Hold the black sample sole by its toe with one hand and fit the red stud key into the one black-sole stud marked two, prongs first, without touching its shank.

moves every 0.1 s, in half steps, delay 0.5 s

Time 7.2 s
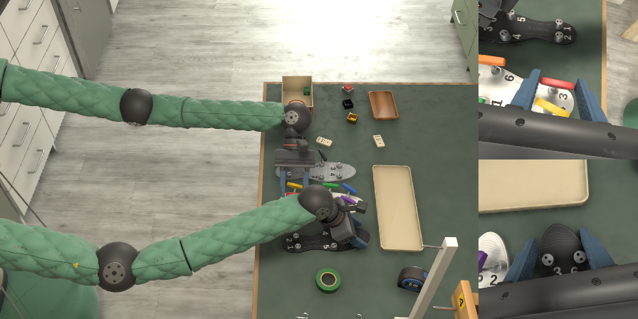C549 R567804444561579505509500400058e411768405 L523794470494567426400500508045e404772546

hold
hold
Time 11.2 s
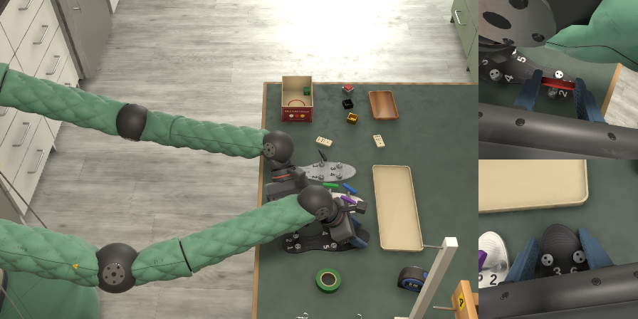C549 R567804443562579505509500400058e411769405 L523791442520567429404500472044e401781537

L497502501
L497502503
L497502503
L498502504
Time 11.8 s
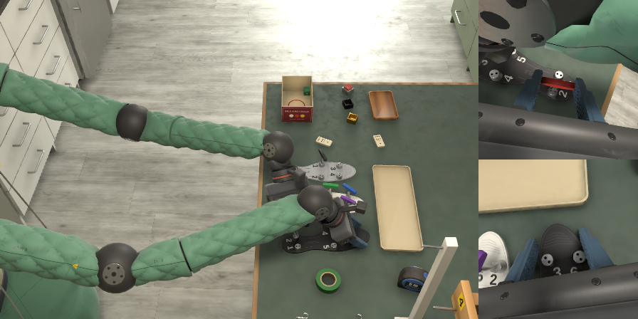C549 R567804443562579505509500400058e411769405 L523792442520567429404500472044e401781537

hold
hold
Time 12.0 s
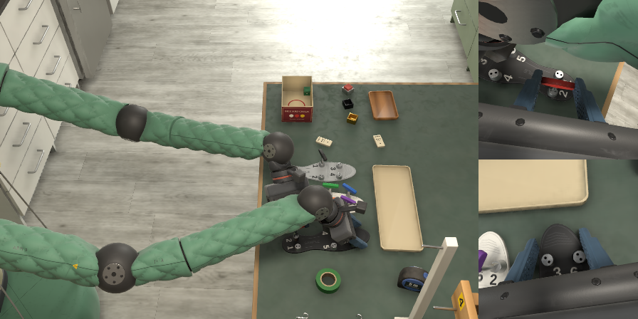C549 R567804443562579505509500400058e411769405 L523792442520567429404500472044e401781537

L497496503
hold
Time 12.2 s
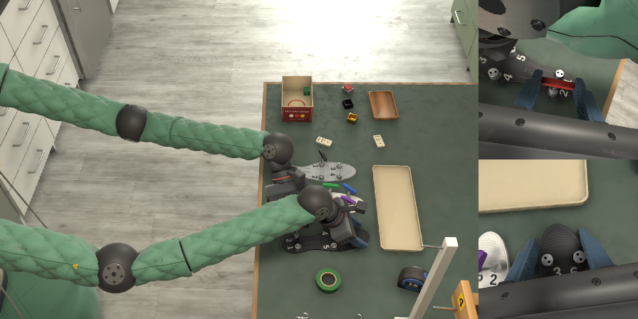C549 R567804443562579505509500400058e411769405 L523793442520567429404500472044e400782537

hold
L497496501
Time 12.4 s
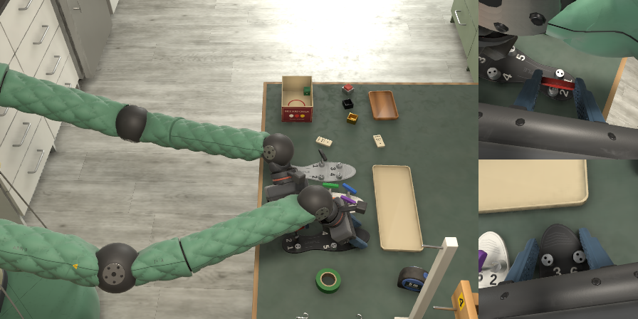C549 R567804443562579505509500400058e411769405 L523794442520567429404500472044e400782537

L497498501
hold
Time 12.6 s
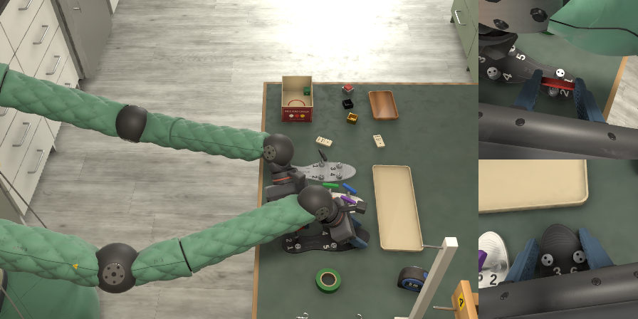C549 R567804443562579505509500400058e411769405 L523794442520567429404500472044e400782537

hold
hold
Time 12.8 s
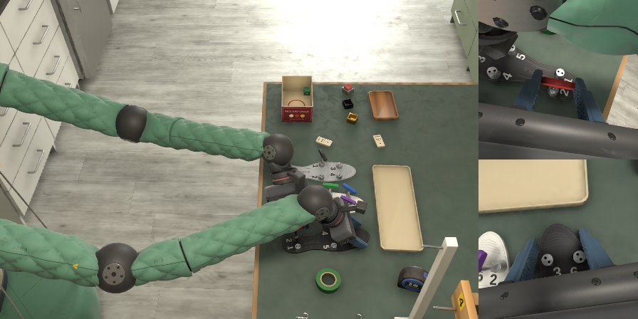C549 R567804443562579505509500400058e411769405 L523794442520567429404500472044e400782537

L497496503500500500520
hold
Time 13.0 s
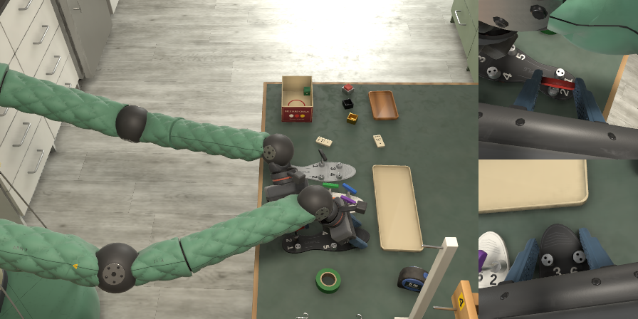C549 R567804443562579505509500400058e411769405 L523794442520567429404500472044e400782537

hold
hold
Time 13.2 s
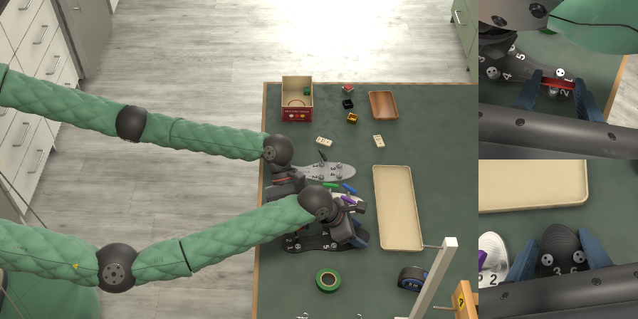C549 R567804443562579505509500400058e411768405 L523794442520567429404500472044e400782537

hold
hold
R497496501500500500510 L497482501
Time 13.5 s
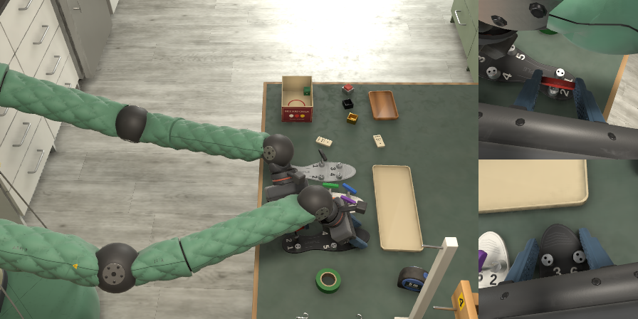C549 R567804443562579505509500400058e411768405 L523794442520567429404500472044e400782537

L498468504
L496454516
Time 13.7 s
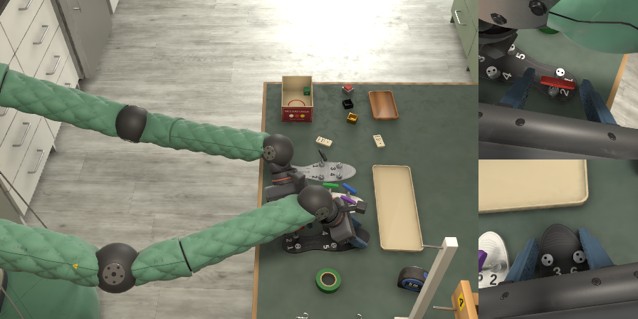C549 R567804443562579505509500400058e411769405 L523794442520567429404500472064e400782537

R496492500 L491446533e511476515
R496476500 L486446553e508484534
R495456502 L485448572e504490543
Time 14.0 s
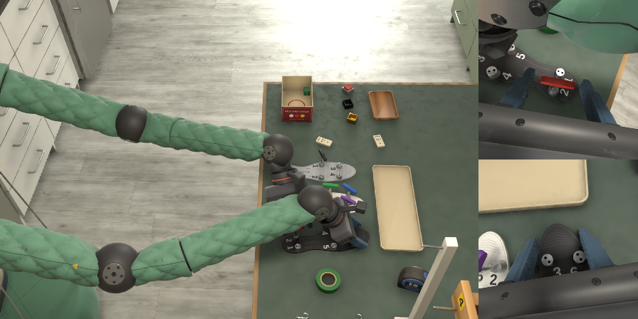C549 R567804443562579505509500400058e411769405 L523794442520567429404499472064e400782537

R496428500 L483452575
R494408498 L483456571
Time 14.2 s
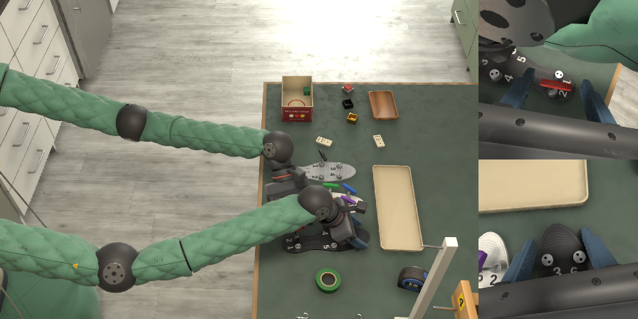C549 R567804444561579505509500400068e411768405 L523790442520567429404500472064e401781537

R488408486 L483464560
R484420476e507470503 L486468553
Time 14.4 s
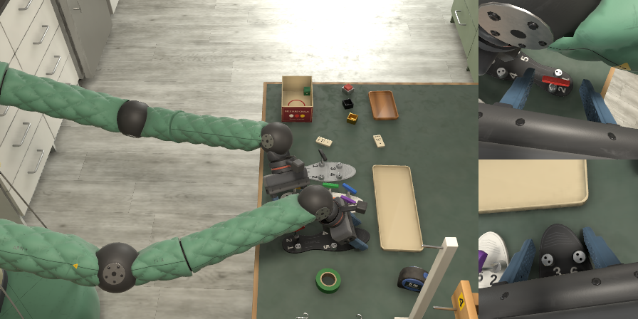C549 R567804443561579505509500400068e411768405 L522785446521567429404500472064e401780540

R483434469 L490474546
R483450478 L492478536
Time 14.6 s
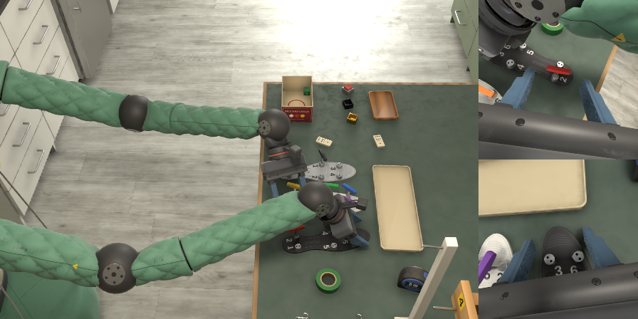C549 R567799443561579505508500400068e411767404 L521780454521567429404500472064e401780547

R486464481 L493484527
R488472486 L493486521
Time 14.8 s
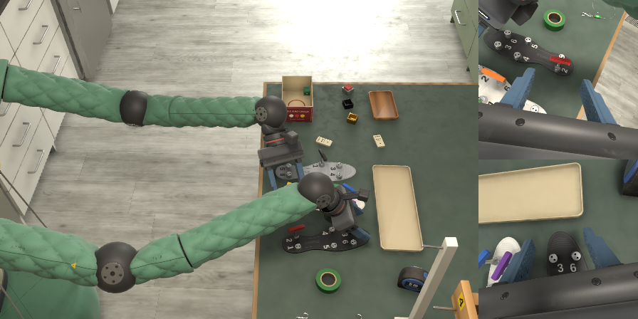C549 R567789443562579505509500400068e412764402 L519776461521567429404500472064e400781553

L495492513
R496492498
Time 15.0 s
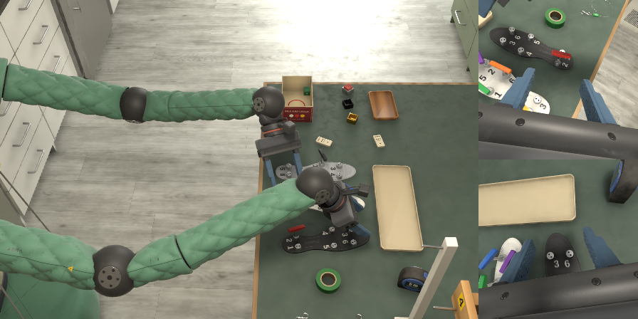C549 R565781439562579505509500400068e412762399 L518772467521567429404500472064e400781557

hold
hold
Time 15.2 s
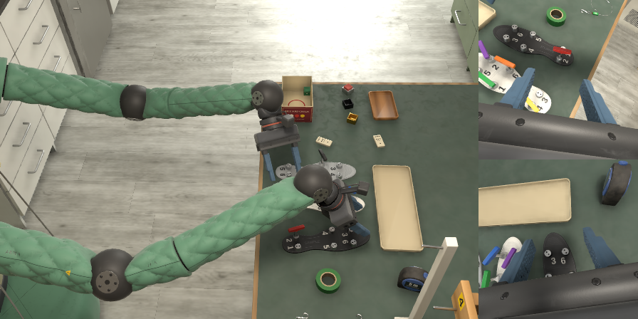C549 R563776436562579505509500400068e411761395 L517770471521567429404500472064e399781560

hold
hold
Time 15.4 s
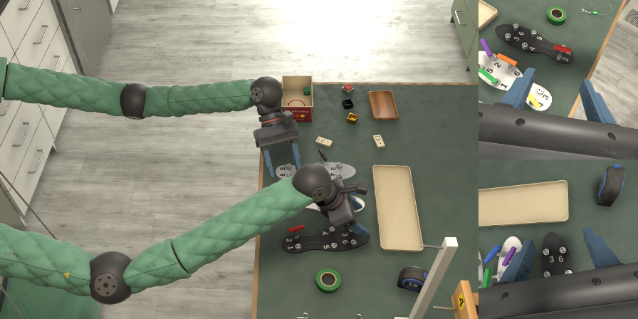C549 R563775436561579505509500400068e411761394 L517770472521567429404500472064e399781561

hold
R495494502
hold
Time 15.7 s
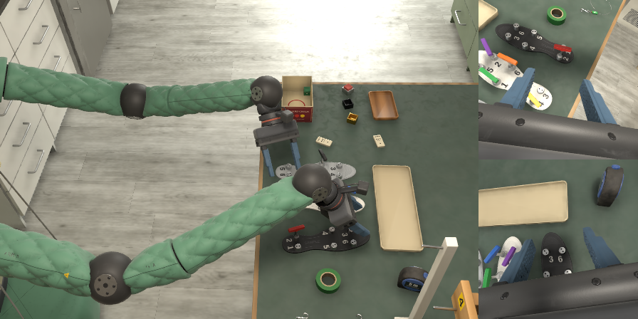C549 R563774435561579505509500400068e411760394 L517770472520567429404500472064e399781561

hold
hold
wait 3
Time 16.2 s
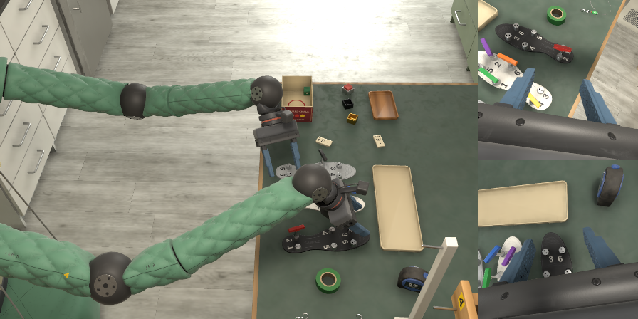C549 R563774435561579505509500400068e411761393 L517770472520567429404500472064e399781561

hold
hold
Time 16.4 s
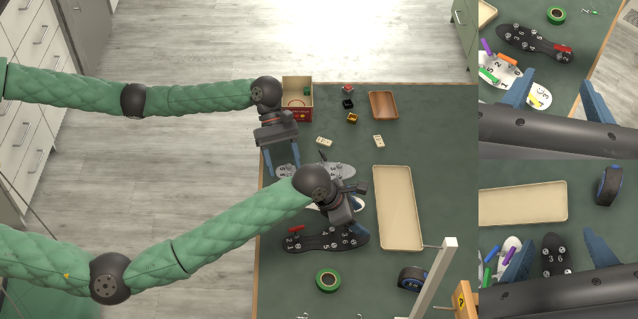C549 R563774435561579505509500400068e411761393 L517770472520567429404500472064e399781561

hold
hold
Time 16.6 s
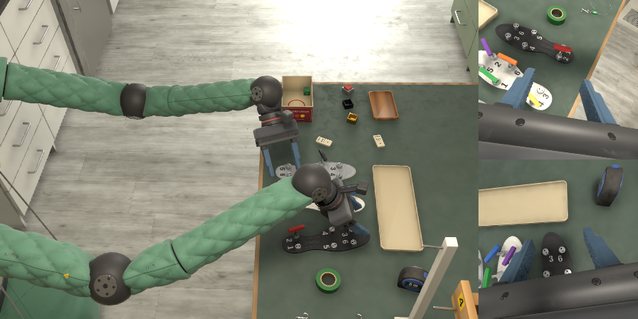C549 R563774435561579505509500400068e411761393 L517770472520567429404500472064e399781561

hold
hold
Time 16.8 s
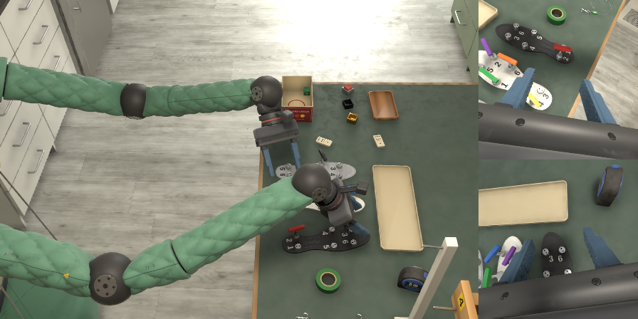C549 R563774435561579505509500400068e411761393 L517770472520567429404500472064e399781561

hold
hold
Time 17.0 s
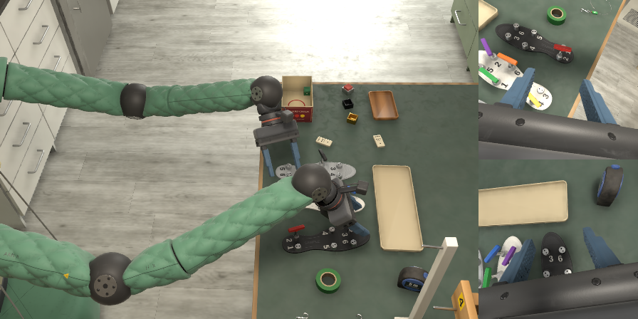C549 R563774435561579505509500400068e411761393 L517770472520567429404500472064e399781561

done
